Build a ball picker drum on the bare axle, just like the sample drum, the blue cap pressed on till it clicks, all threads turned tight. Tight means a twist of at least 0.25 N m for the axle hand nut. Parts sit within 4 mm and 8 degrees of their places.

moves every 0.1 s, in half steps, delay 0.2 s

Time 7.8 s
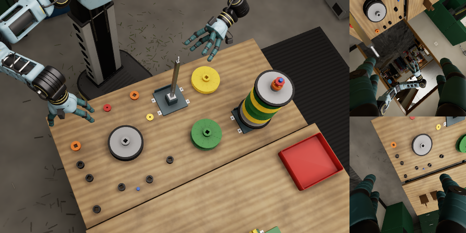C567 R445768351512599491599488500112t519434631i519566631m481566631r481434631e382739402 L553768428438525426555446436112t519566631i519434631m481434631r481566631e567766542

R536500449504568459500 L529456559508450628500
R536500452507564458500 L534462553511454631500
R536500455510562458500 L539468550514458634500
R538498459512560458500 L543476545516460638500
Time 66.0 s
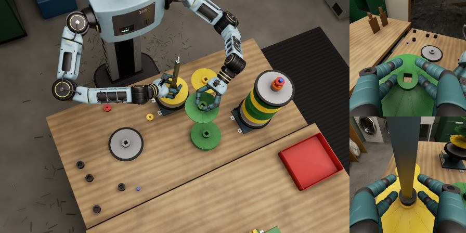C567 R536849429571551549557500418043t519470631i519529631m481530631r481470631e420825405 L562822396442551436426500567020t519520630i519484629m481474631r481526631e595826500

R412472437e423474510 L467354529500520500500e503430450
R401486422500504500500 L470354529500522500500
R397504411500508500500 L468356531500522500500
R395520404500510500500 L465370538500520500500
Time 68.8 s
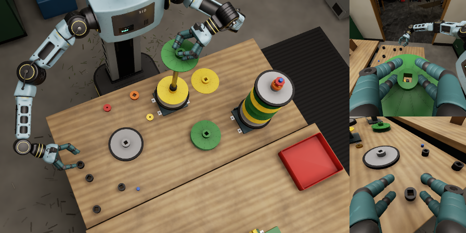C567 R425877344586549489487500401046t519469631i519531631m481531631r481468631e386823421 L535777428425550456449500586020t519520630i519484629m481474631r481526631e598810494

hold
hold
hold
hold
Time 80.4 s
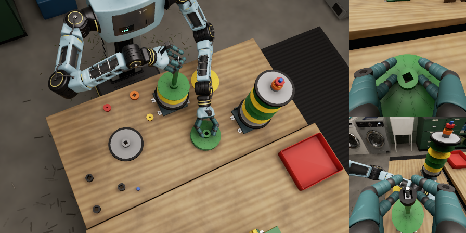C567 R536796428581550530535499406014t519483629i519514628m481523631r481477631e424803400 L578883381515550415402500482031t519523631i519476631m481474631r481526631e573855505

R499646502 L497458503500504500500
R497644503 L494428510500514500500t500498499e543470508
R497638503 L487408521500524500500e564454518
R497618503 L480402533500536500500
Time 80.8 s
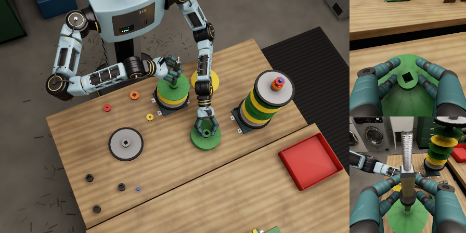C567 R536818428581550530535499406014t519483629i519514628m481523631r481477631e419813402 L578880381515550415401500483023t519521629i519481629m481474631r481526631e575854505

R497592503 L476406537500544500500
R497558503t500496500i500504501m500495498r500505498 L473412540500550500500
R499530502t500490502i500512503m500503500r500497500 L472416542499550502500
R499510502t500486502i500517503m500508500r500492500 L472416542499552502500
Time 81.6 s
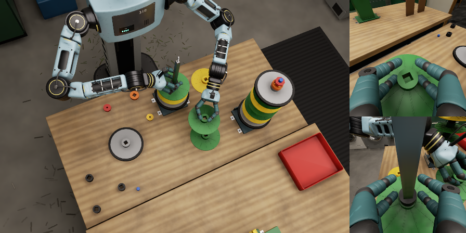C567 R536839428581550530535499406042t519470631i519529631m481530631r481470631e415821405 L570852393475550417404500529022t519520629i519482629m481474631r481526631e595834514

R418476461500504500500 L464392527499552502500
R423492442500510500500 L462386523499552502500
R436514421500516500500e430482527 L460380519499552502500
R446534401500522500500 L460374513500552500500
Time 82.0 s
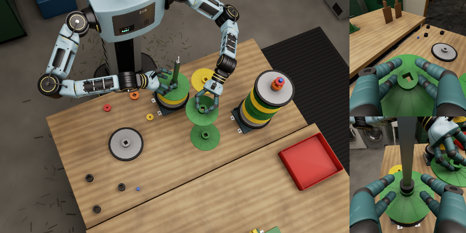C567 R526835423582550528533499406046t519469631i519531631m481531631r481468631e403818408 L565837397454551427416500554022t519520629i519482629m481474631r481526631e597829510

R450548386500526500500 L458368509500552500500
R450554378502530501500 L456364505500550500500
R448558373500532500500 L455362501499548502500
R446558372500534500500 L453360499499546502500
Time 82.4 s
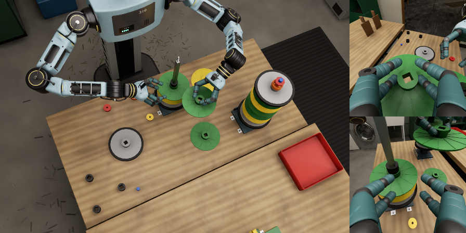C567 R517840408584550519522499402046t519469631i519531631m481531631r481468631e394816412 L559818400435550443434500575022t519520629i519482629m481474631r481526631e596822498

R446558372500534500500 L454360498499546502500
R445556374500534500500 L453362502498546499500
R444556375499534502500 L454370508498546499500
R440554377497536500500 L455388525498544499500
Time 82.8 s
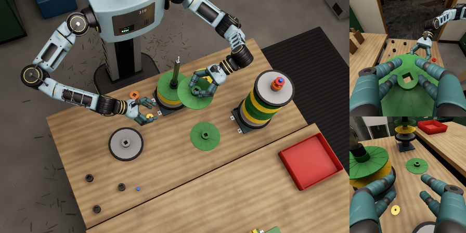C567 R508849387587550504505500400046t519469631i519531631m481531631r481468631e390818415 L551795400422550462455500589022t519520629i519482629m481474631r481526631e591810482

R437552377499538502500 L455410543500540500500e469430460
R436552379500540500500 L458440567500536500500
R434550380500540500500 L460464587500534500500
R430550382500542500500 L464488603499530502500
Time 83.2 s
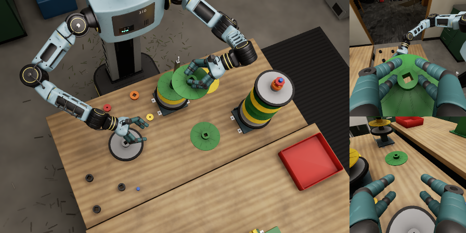C567 R499858366586550487485500401046t519469631i519531631m481531631r481468631e389819417 L544778404416550481478500598022t519520629i519482629m481474631r481526631e585798473

R427548382497544500500e510508495 L466504610499528502500
R426548384497544500500 L471514601502524501500
R426546384497544500500 L476514583502518501500
R431548387500542500500 L487510552502512501500
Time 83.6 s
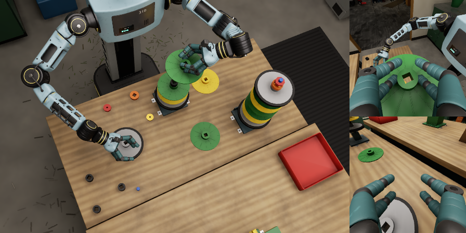C567 R487867346581550469464501407046t519469631i519531631m481531631r481468631e390821417 L538776419414550495494501600022t519520629i519482629m481474631r481526631e589803477

R438548394500540500500 L495506527
R459546412500532500500
R481540436499522502500
R496526465
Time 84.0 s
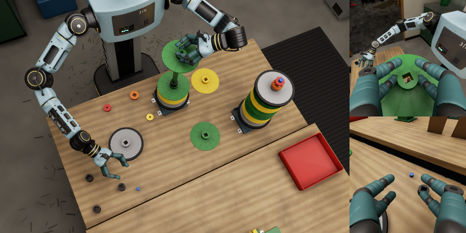C567 R476874328572550452444501417046t519469631i519531631m481531631r481468631e395825415 L535777428413550501501500600022t519520629i519482629m481474631r481526631e590806479

R503512484499506502500
hold
hold
hold
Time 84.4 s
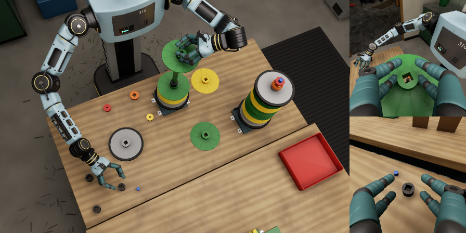C567 R474879321568550447438500421046t519469631i519531631m481531631r481468631e399828414 L536777428413550501501500600022t519520629i519482629m481474631r481526631e590806479

hold
R500498503
hold
hold
L500500506
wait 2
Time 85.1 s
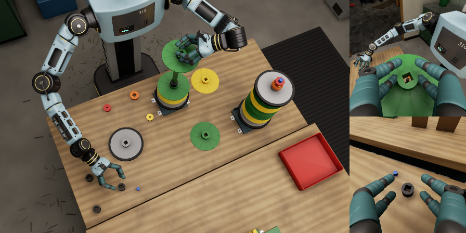C567 R474879321568550446438500421046t519469631i519531631m481531631r481468631e399828414 L536777428413550501501500600022t519520629i519482629m481474631r481526631e590806479

hold
L500498503
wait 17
R503500500 L500502503
R512508492 L492512503500498497500
R524518484 L486524504
R532530478 L486538504
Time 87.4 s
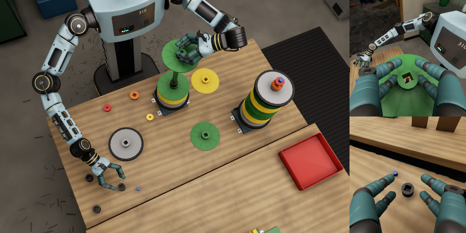C567 R474879321568550446438500421046t519469631i519531631m481531631r481468631e400828414 L536777428413550501501500600022t519520629i519482629m481474631r481526631e590806479

R532538478 L493548502
R524540484 L497552503
R515538492t500506500i500494500m500494500r500506500 L500556503
R506528500t500512500i500488500m500488500r500512500 L500560503
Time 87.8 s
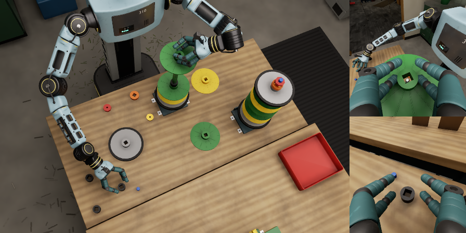C567 R479884317568550447438500421046t519469631i519531631m481531631r481468631e410833412 L534784428414551500500500600022t519520629i519482629m481474631r481526631e591811481

R502516501t500512500i500488500m500488500r500512500 L499570504
R500504503t500506500i500489500m500489500r500511500 L500590503
R500494503t500505500i500494500m500501500r500499500 L500612503e506556545
R502478504t500502499i500498499m500496499r500504499 L502628501
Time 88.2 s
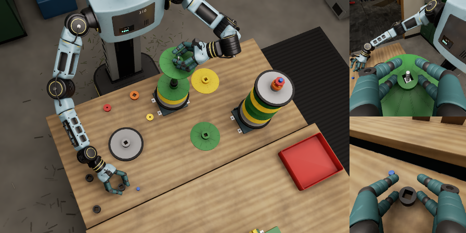C567 R480889316568550446438500421025t519480631i519521631m481523631r481477631e413835412 L534794428414551500500500600022t519520629i519482629m481474631r481526631e592818485

R503456508500498500500t500505498i500495497m500491497r500509497 L500636503
R512428523500488500500t500505498i500493497m500488497r500512497 L500634503
R520408544500478500500m500488497r500511497 L499626504
R532402567500466500500e447454497 L500606506
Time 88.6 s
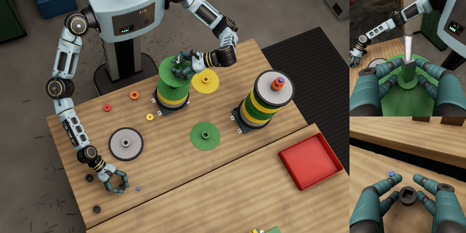C567 R481885317568550447438500421015t519484630i519515630m481523631r481477631e410832412 L534814428414550500500500600022t519520629i519482629m481474631r481526631e592827493

R542400583500458500500 L500582503
R547402593500452500500 L500552503t500503501i500496501m500505499r500496499
R550404598501450498500 Lt500509502i500489502m500497500r500503500
R550404598501450498500 Lt500513502i500484502m500492501r500508501
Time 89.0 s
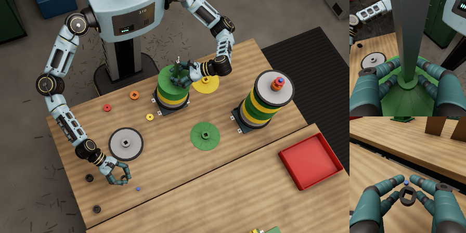C567 R486870327576550459453499412007t519487629i519511628m481522631r481477631e401825412 L534831428414550500500500600022t519520629i519482629m481474631r481526631e591833498

R551404600501450498500 L503498503t500511501i500486501m500491500r500508500
R551404600500450500500 L524488502m500493500r500507500
R551402600500452500500 L549478505500498500500i500496500m500497500r500503500
R550402598500454500500 L576472507500496500500
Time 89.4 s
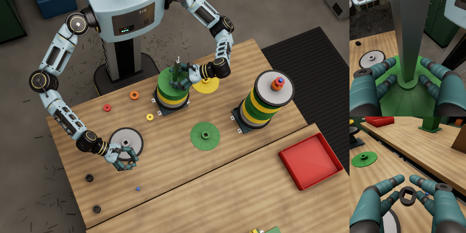C567 R494855342584550481478500403007t519487629i519511628m481522631r481477631e398821411 L534833428414551500500500600049t519533631i519468631m481467631r481533631e591833498

R550400598501456498500e514474483 L593470514500494500500
R548400597501456498500e520476483 L602482535500484500500
R548398597501458498500e524474481 L602496556500472500500
R547398599500462500500e528472479 L602516577500462500500
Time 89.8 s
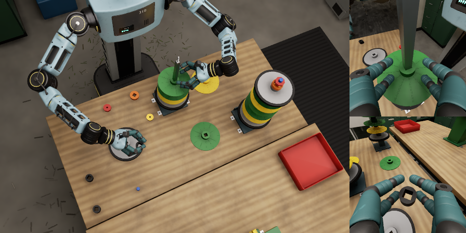C567 R502840358586550501502500400007t519487629i519511628m481522631r481477631e399817409 L546829429414551498498500600052t519534631i519466631m481465631r481535631e594830502

R547396599500464500500 L602532587500460500500
R546396597500466500500 L597550589500464500500
R545396594500468500500 L591568584500470500500
R545396592501470498500 L582586576501476498500e499442615
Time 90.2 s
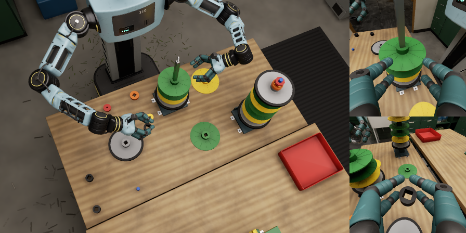C567 R510824373584550519522500402007t519487629i519511628m481522631r481477631e404812406 L563832440416550481478500598052t519534631i519466631m481465631r481535631e599826526

R544396590501472498500 L575598570501482498500e495444588
R544396590501474498500 L569608564501486498500
R541396591498474499500 L566614562501490498500
R541396591498474499500 L563618559501490498500
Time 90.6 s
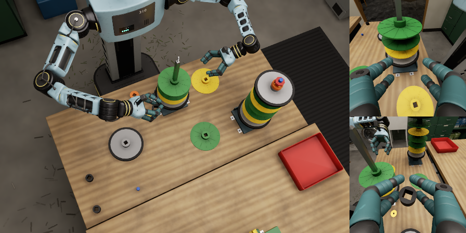C567 R518808388580550533538500407007t519487629i519511628m481522631r481477631e411807403 L576845451419550469465500594052t519534631i519466631m481465631r481535631e598817543

R542398592500474500500 L555618555501492498500
R544402596501474498500 L539614547501494498500
R544408602501470498500e576452494 L519606533501494498500
R543422606501468498500 L495586515
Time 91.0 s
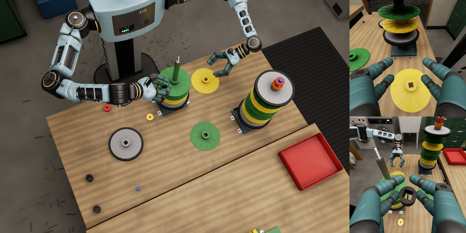C567 R525791403575550544550500414007t519487629i519511628m481522631r481477631e422801400 L587864460421550465460500591052t519534631i519466631m481465631r481535631e596820546

R539438608501464498500 L479562500
R533460594500468500500 L478534495
R524478576501474498500 L485516495
R514490549501484498500
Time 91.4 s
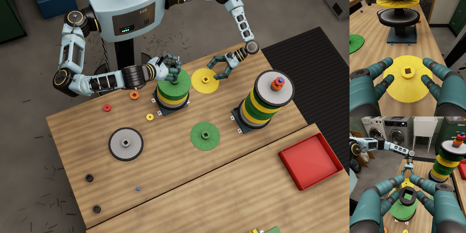C567 R532779420566550556565500424007t519487629i519511628m481522631r481477631e435794400 L587878462421550463458500591052t519534631i519466631m481465631r481535631e594826546

R505496525501492498500
L496498502
hold
R497498500
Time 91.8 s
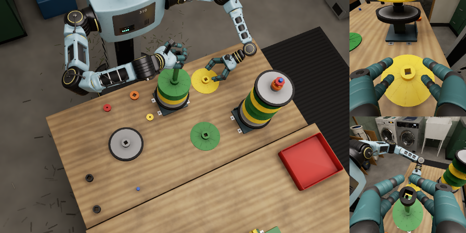C567 R535777428560550562572500430007t519487629i519511628m481522631r481477631e439793400 L586879462422550463458500591052t519534631i519466631m481465631r481535631e594826546

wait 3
L496498499
R494498500
hold
hold
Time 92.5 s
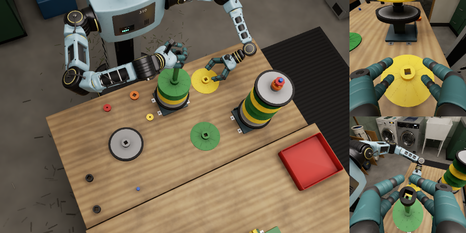C567 R535777427560550563572500430007t519487629i519511628m481522631r481477631e439793400 L586879462422550463458500591052t519534631i519466631m481465631r481535631e594826546

hold
hold
R502514507497498500500 L484510497
R505528512496496502500 L471520491499500502500
R505546512 L462532486
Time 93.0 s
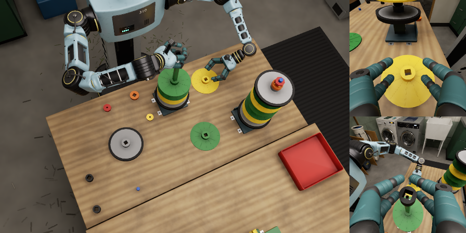C567 R535777427560550563572500430007t519487629i519511628m481522631r481477631e439793400 L586879462422550463458500591052t519534631i519466631m481465631r481535631e594827546

R502552507 L463538484
R499558504 L474540488
R496560502e481528497 L481536492t500494500i500506500m500506500r500494500
R496572502 L491526498t500488500i500512500m500512500r500488500
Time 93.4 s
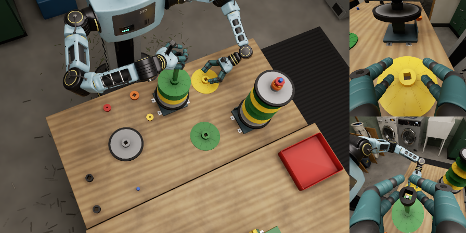C567 R536784429559551563573500432007t519487629i519511628m481522631r481477631e439797400 L581884460421549463458500591052t519534631i519466631m481465631r481535631e592831544

R496586502 L494516500t500488500i500512500m500512500r500488500
R497610500 Lt500495500i500508500
R497628500 L497496500t500498499i500504499m500505499r500495499
R497640500 L497478500t500496498i500507498m500510497r500491497
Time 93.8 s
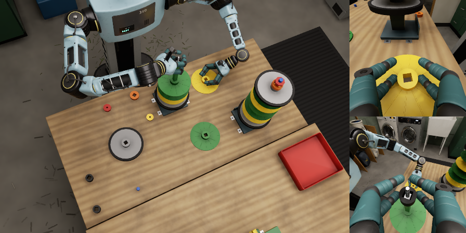C567 R536796429559551563573500432007t519487629i519511628m481522631r481477631e435804400 L579888459421549463458500591031t519523631i519476631m481474632r481526631e591834543

R496638502e472564511 L496456499r500490497e513470506
R496618502 L494422495500502500500
R496592502m500489497 L491394489500504500500i500502499
R496558502t500496501i500505501m500494498r500506498 L486374483
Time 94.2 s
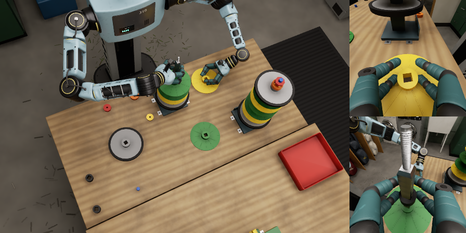C567 R536818429559551563573500432007t519487629i519511628m481522631r481477631e431815401 L579885458421550463458500591021t519520630i519482630m481474631r481526631e593830545

Rt500488501i500514502m500502499r500498499 L483364477500506500500
Rt500483502i500520503m500508500r500492500 L478360473500506500500
R494498498t500486501i500517502m500509500r500491500 L478358470500508500500
R482488484 L477358472499508502500
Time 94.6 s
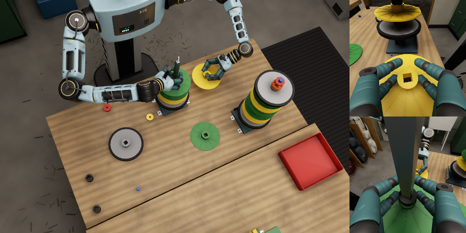C567 R536828429559551563573500432022t519480630i519518630m481524631r481476631e430818402 L577866456421550465460500592019t519519629i519484629m481474631r481526631e596820545

R466480466m500504500r500497500 L477358472499508502500
R446474446500502500500 L475358473499506502500
R434474430500504500500 L473356474499506502500
R424494419500510500500 L471358475499506502500
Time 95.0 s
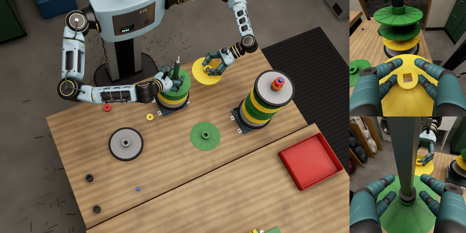C567 R533826426559551563573500432046t519469631i519531631m481531631r481469631e426817402 L574843451419550469464500593019t519519629i519484629m481474631r481526631e599817542

R423518412500516500500e424500511 L470358477499506502500
R421540408500522500500e416504518 L469360478500506500500
R421552405500526500500 L467358480
R419558404500530500500 L463358481500504500500
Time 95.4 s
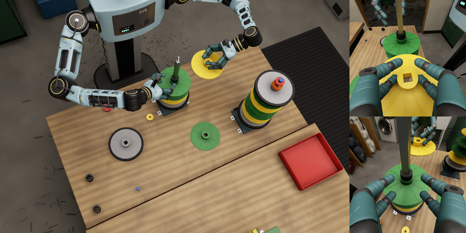C567 R522826413563551559569500427046t519469631i519531631m481532631r481469631e415817404 L570820447418550471467500594019t519519629i519484629m481474631r481526631e601818532

R419562401500530500500 L462358483499504502500
R416562401500532500500 L459358486499504502500
R415562403500532500500 L456362486499504502500
R413560404500534500500 L449376483
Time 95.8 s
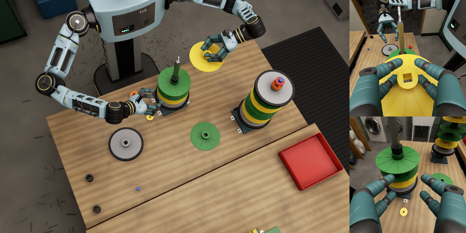C567 R509835397571550548556500417046t519469631i519531631m481532631r481469631e403819408 L564798443418551473469500595019t519519629i519484629m481474631r481526631e603815517

R411558407499534502500 L440394478499504502500
R410558409499536502500e448490529 L430422468
R408556410499536502500 L420448461
R404554412500538500500 L410480451499502502500
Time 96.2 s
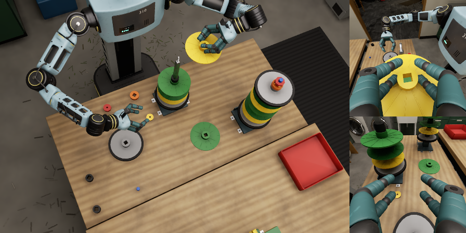C567 R496845381579550535540500408046t519469631i519531631m481532631r481469631e393819414 L556779440417550475471500596019t519519629i519484629m481474631r481526631e601808503

R403554414498538499500 L404502446
R401552415498540499500 L414516450499502502500e479500450
R400552417499540502500 L432516460
R399552418499542502500 L459512478
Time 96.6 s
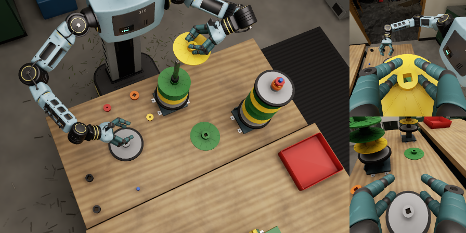C567 R480854366585550518520500402046t519469631i519531631m481532631r481469631e387818418 L542775432417550476472499596019t519519629i519484629m481474631r481526631e598806492

R399550421499542502500 L479508490
R398550423499544502500
R398550423500544500500
R398550423500544500500
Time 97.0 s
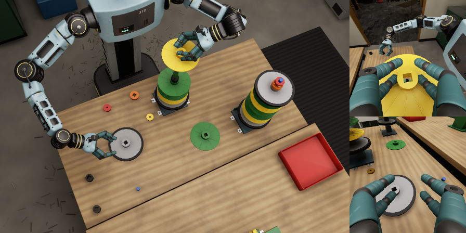C567 R464862353587550498498500400046t519469631i519531631m481532631r481469631e383817421 L535777428417550477473500596019t519519629i519484629m481474631r481526631e597806490

R399550421500542500500
R405548426499540502500
R414548431499538502500
R437546448499530502500
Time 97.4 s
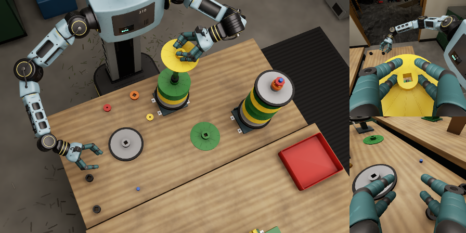C567 R447870339584550478475500403046t519469631i519531631m481532631r481469631e383820422 L535777428416550476473500596019t519519629i519484629m481474631r481526631e597806490

R459542465500522500500
R480528480
hold
hold
